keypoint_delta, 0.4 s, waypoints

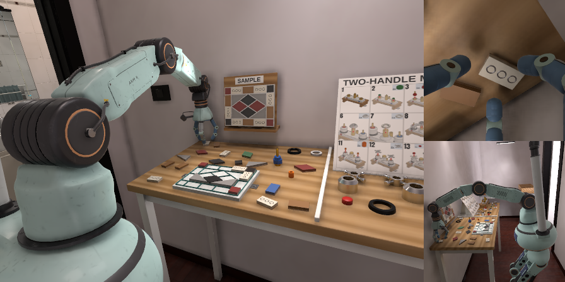R -65 313 1042, 0 100 1, 19 -1 98, 52, tips 0 -34 147, 29 17 147, -30 17 147. Base. Camera 348, -3 30 95, 99 11 0

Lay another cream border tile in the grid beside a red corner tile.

R500501500502501507500500498t500500500i500499500m500500500 B500500500
